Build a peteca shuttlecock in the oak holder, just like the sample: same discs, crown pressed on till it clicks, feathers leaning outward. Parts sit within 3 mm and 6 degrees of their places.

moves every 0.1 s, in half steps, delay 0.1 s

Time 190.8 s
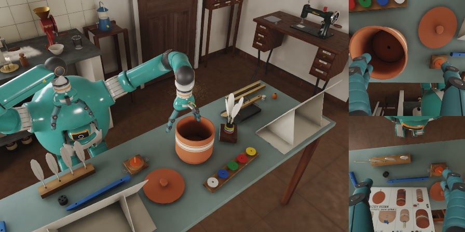C539 R406671453500600501584499554126t500425646i512574647m488574647e348636411 L516685463500600499416500446126t500575645i512426647m488426647e504649534

hold
L500480500
L500450500
L500434498
L500434500502500500500
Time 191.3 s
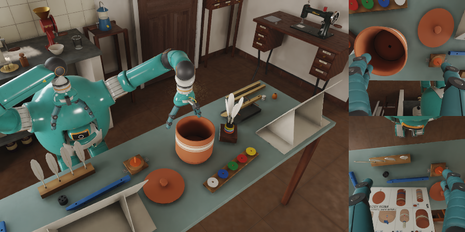C539 R406671453500600501584499554126t500425646i512574647m488574647e348636411 L516678463500600499416499446126t500575645i512426647m488426647e503647533

L500452500
hold
L500496500
hold
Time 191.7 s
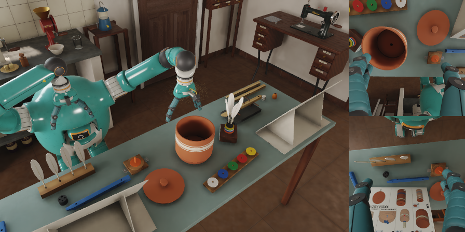C539 R406671453500600501584499554126t500425646i512574647m488574647e348636411 L516670463500600500416500446126t500575645i512426647m488426647e501644529

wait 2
B500503501
B501506501
B501508502
B501510502
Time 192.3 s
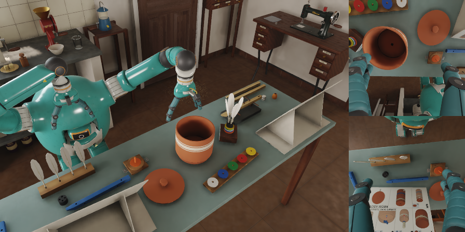C539 R407671453500600501584499554126t500425646i512574647m488574647e349636411 L516670464500600500416500446126t500575645i512426647m488426647e502644530

B501513503
B501516503
B502518504
B502520504
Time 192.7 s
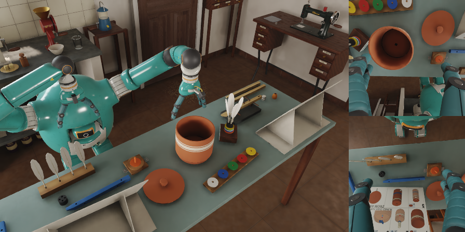C539 R411671455500600501583499555126t500425646i512574647m488574647e355636414 L521670467500600500417500445126t500575645i512426647m488426647e507644533

B502522505
B503524506
B503526506
B503529506
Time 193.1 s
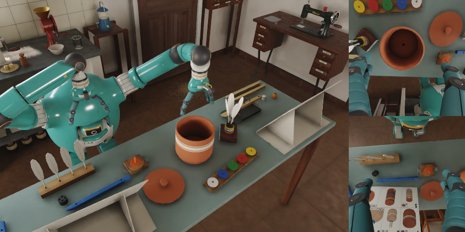C539 R422671461500600501583499556126t500425646i512574647m488574647e365636418 L531670474500600500417500444126t500575645i512426647m488426647e515644540

B503530506
B503532507
B503533508
B503535508
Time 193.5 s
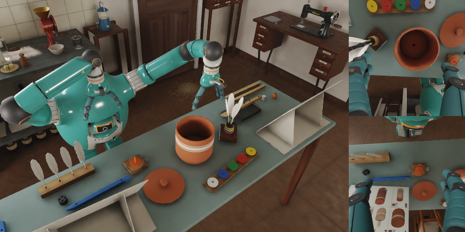C539 R433671467500600501582499558126t500425646i512574647m488574647e379636424 L542670482500600500418500442126t500575645i512426647m488426647e526644548

B503536508
B503537508
B504538508
B504539508
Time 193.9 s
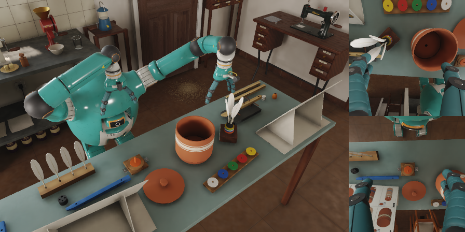C539 R450671477500600501580499560126t500425646i512574647m488574647e395636432 L559670495500600500420500440126t500575645i512426647m488426647e539644560

B504539509
B504539509
B504540509
B503540508
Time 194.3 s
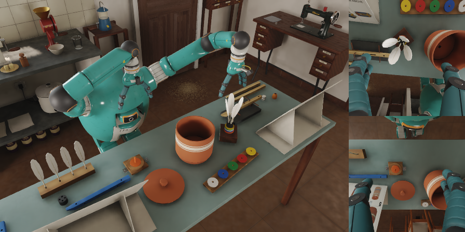C539 R467671487500600501578499562126t500425646i512574647m488574647e413636440 L575670508500600500422500438126t500575645i512426647m488426647e554644572

B503540509
B504539509
B504539509
B504539508
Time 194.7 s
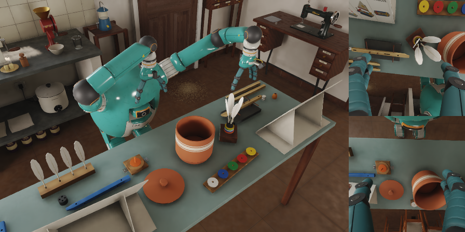C539 R481671497500600501577499564126t500425646i512574647m488574647e430636449 L588670520500600500423500436126t500575645i512426647m488426647e568644585

B504538508
B504536508
B503535508
B503534507
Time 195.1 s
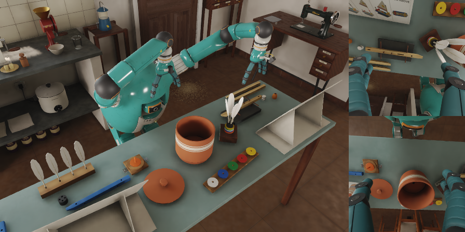C539 R498671509500600501575500566126t500425646i512574647m488574647e447636459 L605670535500600500425500434126t500575645i512426647m488426647e581644598

B503533507
B503531507
B503529507
B503527506
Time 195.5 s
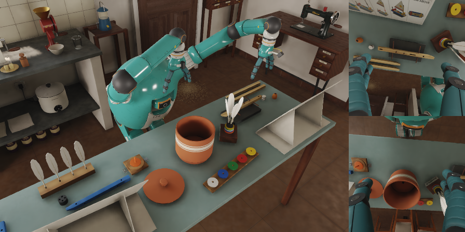C539 R511671518500600501574500568126t500425646i512574647m488574647e461636467 L618670547500600500426500432126t500575645i512426647m488426647e592644609

B502525505
B502523505
B502521505
B502519504
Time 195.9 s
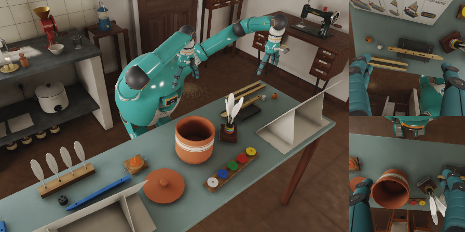C539 R521671526500600501572500569126t500425646i512574647m488574647e472636474 L627670556500600500428500431126t500575645i512426647m488426647e600644618

B502517504
B502515503
B501512502
B501509502
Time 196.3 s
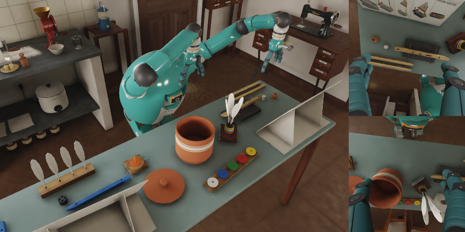C539 R527671530500600501572500570126t500425646i512574647m488574647e479636478 L633670562500600500428500430126t500575645i512426647m488426647e606644624

B500506502
B500504501
hold
hold
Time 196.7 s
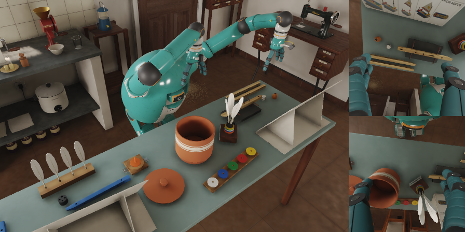C539 R531671533500600501571500570126t500425646i512574647m488574647e482636480 L636670566500600500429500430126t500575645i512426647m488426647e608644627

hold
R504492480500504500500t500505500i500495500m500495500
R510488457502508500500t500512500i500488500m500488500
R515502430502510500500
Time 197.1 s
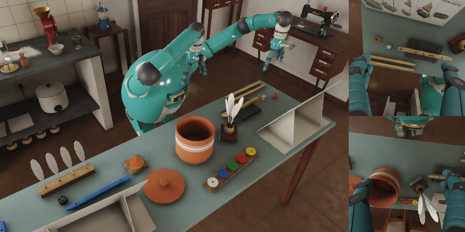C539 R531671532500600501571500570126t500425646i512574647m488574647e482636480 L636670565500600500429500430126t500575645i512426647m488426647e608644627

R519520408502514500500t500510499i500490499m500490499
R520532400502516502500t500507500i500489500m500489500e472536464
R522538399502516502500t500506500i500489500m500489500e473534468
R523538401502518500500t500505500i500488500m500488500
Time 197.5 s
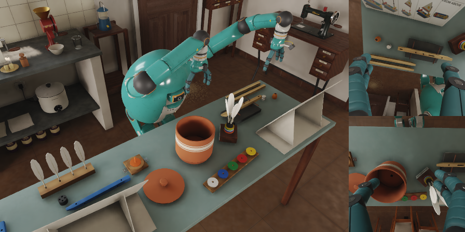C539 R534672516500600503578498563104t500439646i512560647m488560647e477643473 L636670565500600500429500430126t500575645i512426647m488426647e608644627

R523538401500518500500t500506500i500489500m500489500
R525538401500518502500t500507500i500488500m500488500
R527540401500520502500t500508500i500490500m500490500
R529540403500522502500t500509500i500495500m500495500e503524488
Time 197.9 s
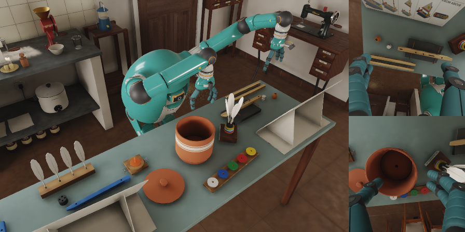C539 R539681494500600504585498552083t500446646i512546647m488546647e474651468 L636670566500600500429500430126t500575645i512426647m488426647e608644627

R531540405500522502500t500509500i500496500m500496500e511520493
R533538406498524502500t500509500e524520496
R537540408496526504500t500499500i500497500m500497500e534522499
R540542416496530504500t500508499i500491499m500491499e543518504
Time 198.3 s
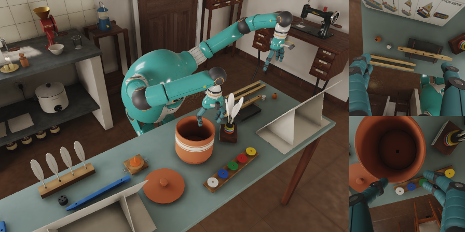C539 R547690470498600506594500535064t500457646i512538647m488538647e477656466 L636670566500600500429500430126t500575645i512426647m488426647e608644627

R541546426494534503500t500502500i500499500m500499500
R536548438494538503500t500511499i500494499m500494499
R529550451494538501500t500501500i500504500m500504500
R522552462494538499500
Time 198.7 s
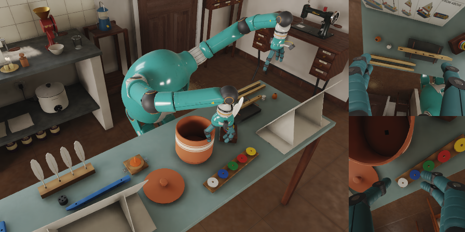C539 R555700453496600504599503510054t500462646i512534646m488534646e486661466 L636670566500600500429500430126t500575645i512426647m488426647e608644627

R517554468494538499500
R512554475496538498500
R510556479496536496500
R506560483498536496500
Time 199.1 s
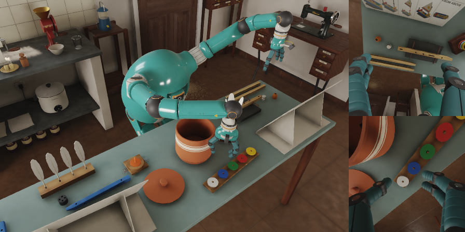C539 R559712445497600501598503481057t500462645i512536646m488536646e490666466 L636670566500600500429500430126t500575645i512426647m488426647e608644627

R505562485498536496500e495522490
R503560488498528498500e495516494
R501556494498518498500
R502534498500508498500
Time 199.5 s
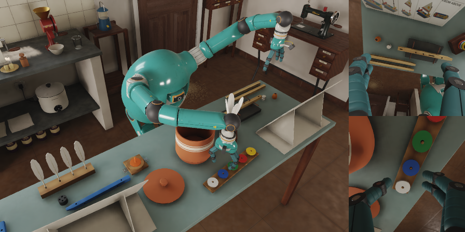C539 R560724442499600500591501459057t500462645i512537646m488537646e489671464 L636670565500600500429500430126t500575645i512426647m488426647e608644627

hold
hold
hold
R506518501
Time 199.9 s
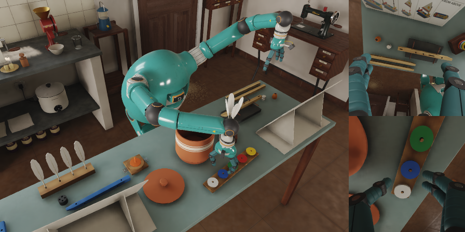C539 R560730442500600500589500454057t500462645i512537646m488537646e489673463 L636670566500600500429500430126t500575645i512426647m488426647e608644627

R510534501
R510538501
R508534501
R504534502t500504500i500497500m500497500
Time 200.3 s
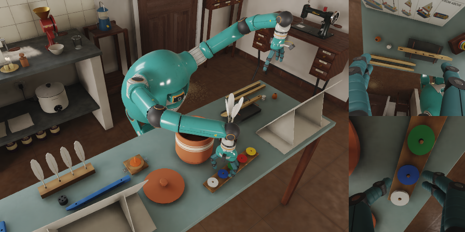C539 R562736442500600500589500454057t500462645i512537646m488537646e490676463 L636670565500600500429500430126t500575645i512426647m488426647e608644627

R502530502t500502500i500498500m500498500
R500518500t500504500i500497500m500497500
Rt500499500i500499500m500499500
Rt500499500
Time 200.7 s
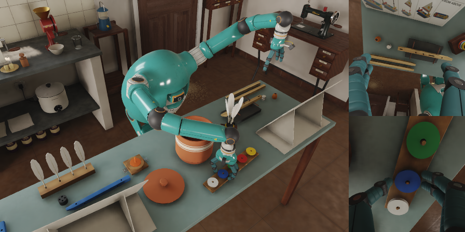C539 R562741442500600500589500454053t500465645i512535646m488535646e491679463 L636670565500600500429500430126t500575645i512426647m488426647e608644627

Rt500504500i500496500m500496500
R500500500i500495500m500495500
Rt500505500
Rt500505500i500495500m500495500
Rt500505500i500495500m500495500
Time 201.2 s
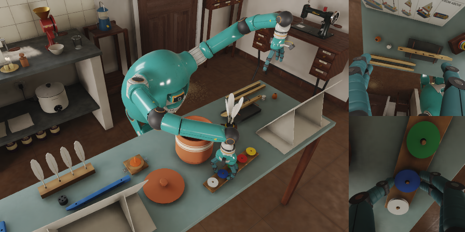C539 R562741442500600500589500454045t500469646i512531646m488531646e491679463 L636670566500600500429500430126t500575645i512426647m488426647e608644627

Rt500501500i500495500m500500501
Rt500503500i500499500m500499500
Rt500507498i500497499m500495499
Rt500511497i500494498m500492498
Ri500493498m500492498
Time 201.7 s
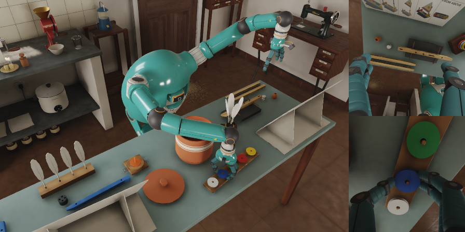C539 R562741442500600500589500454042t500470646i512529647m488530647e491679463 L636670566500600500429500430126t500575645i512426647m488426647e608644627

Rt500510497i500492498m500491498
hold
hold
R500480500
R494458501
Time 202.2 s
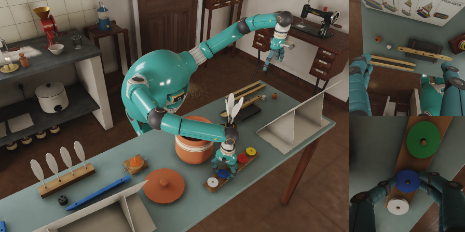C539 R562741442500600500589500454040t500472645i512528646m488529647e491679463 L636670565500600500429500430126t500575645i512426647m488426647e608644627

R472444499504494500500
R443444497508488501500
R419450496510484499500e420472482
R405464495510480499500e404476483
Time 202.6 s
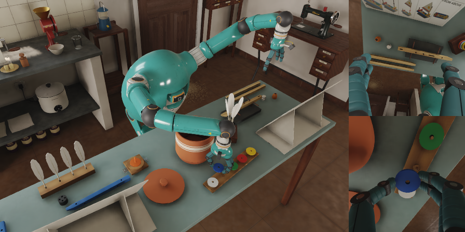C539 R556731442500600503591501458040t500472645i512528646m488529647e484675461 L636670566500600500429500430126t500575645i512426647m488426647e608644627

R397472498510478499500e402486485
R396478502508476499500e401490492
R396484508504472498500e396488500
R397492512500468498500
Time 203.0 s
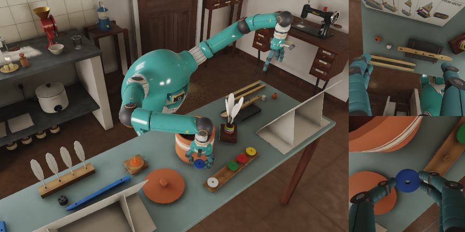C539 R531724442501600509597502476040t500472645i512528646m488529647e463671458 L636670565500600500429500430126t500575645i512426647m488426647e608644627

R395498520496470498500
R398502524494476499500
R398502528494482501500
R398500530496486500500
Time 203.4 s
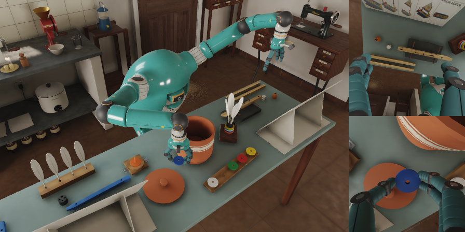C539 R509724447501600506600499497040t500472645i512528646m488529647e439669461 L636670565500600500429500430126t500575645i512426647m488426647e608644627

R398498530496488500500
R398496530496490500500
R398496530498492502500
R399496532498494502500
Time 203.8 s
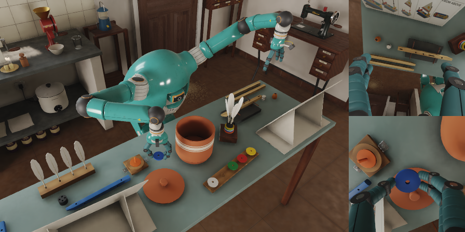C539 R486723453501600502600499505040t500472645i512528646m488529647e417669471 L636670566500600500429500430126t500575645i512426647m488426647e608644627

R401500532498494502500
R404508529498496502500e425512576
R428522521498498502500
R457532512500498502500
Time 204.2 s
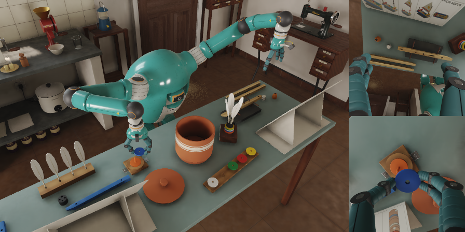C539 R465724460501600500600499509040t500472645i512528646m488529647e398670488 L636670566500600500429500430126t500575645i512426647m488426647e608644627

R478524506500498502500
hold
R500500500
hold
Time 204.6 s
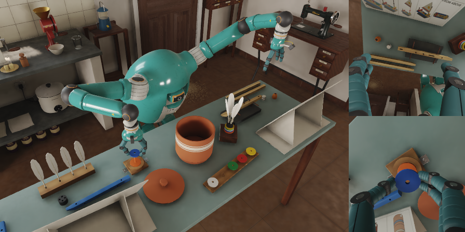C539 R461728461500600499599500510040t500472645i512528646m488529647e394671493 L636670565500600500429500430126t500575645i512426647m488426647e608644627

hold
R500516496500500498500
R497528492500500496500
R497524494
R500512498
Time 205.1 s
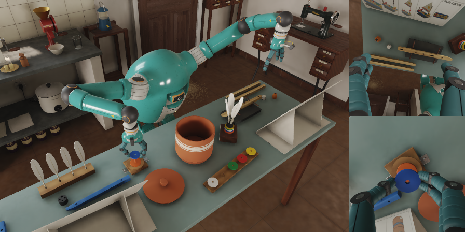C539 R461732460501600500599499510040t500472645i512528646m488529647e394671494 L636670566500600500429500430126t500575645i512426647m488426647e608644627

R500508500
R500508500
R500508500
R500508500
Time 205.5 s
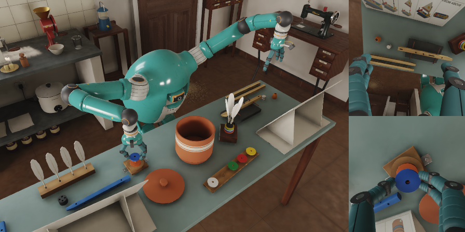C539 R461734460501600499600499510040t500472645i512528646m488529647e394671494 L636670566500600500429500430126t500575645i512426647m488426647e608644627

hold
hold
hold
R500512500
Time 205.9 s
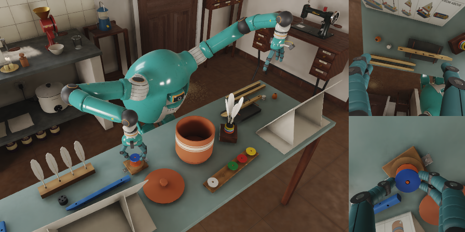C539 R461735460501600499600499510040t500472645i512528646m488529647e394671494 L636670566500600500429500430126t500575645i512426647m488426647e608644627

R500522500
R500526502
R500524502
R500518500
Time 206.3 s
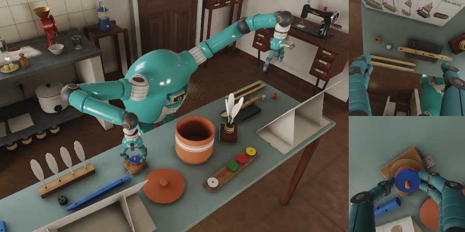C539 R461740460501600499600499510040t500472645i512528646m488529647e394670493 L636670565500600500429500430126t500575645i512426647m488426647e608644627

R500512500
hold
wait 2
Rt500505499i500497499m500496499
Rt500500501i500499500m500499500
